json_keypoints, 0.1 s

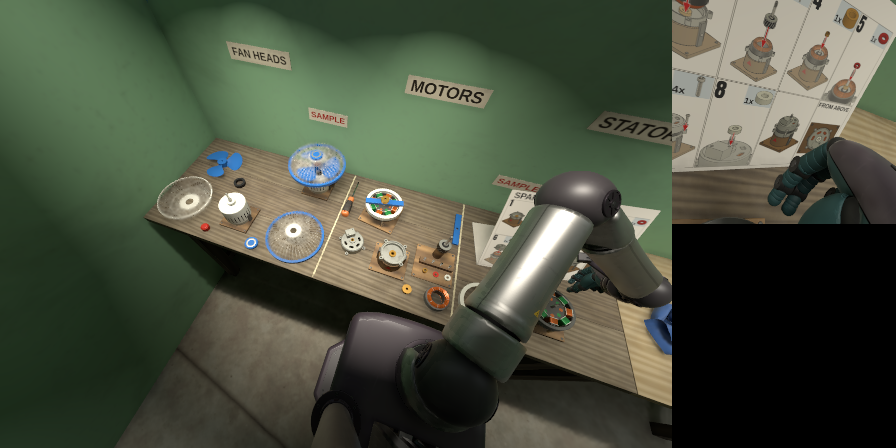R 468 -434 130, -7 4 -100, 87 -48 -8, 16, tips 16 30 125, 24 61 125, 6 62 125, -10 41 66, -22 39 60. Base. Camera 7 175 874, 49 17 -85, 33 -94 0
{"arm": {"points": [477.1, -438.6, 249.6, 452.4, -425.0, 131.6, 484.2, -442.7, 128.5], "thumb": [16.2, 30.0, 124.7], "index": [23.8, 61.4, 125.3], "middle": [6.4, 61.5, 125.1], "ring": [-9.7, 40.5, 65.7], "little": [-21.5, 39.3, 59.8]}, "base": [0.0, 0.0, 0.000]}

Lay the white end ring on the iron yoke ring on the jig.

{"arm": {"points": [469.6, -434.5, 263.5, 453.5, -425.5, 143.7, 483.4, -442.1, 143.3], "thumb": [15.6, 32.1, 124.6], "index": [23.9, 61.8, 125.3], "middle": [6.4, 62.1, 124.9], "ring": [-9.8, 40.6, 65.9], "little": [-21.4, 38.9, 59.4]}, "base": [-0.1, -0.2, 0.000]}
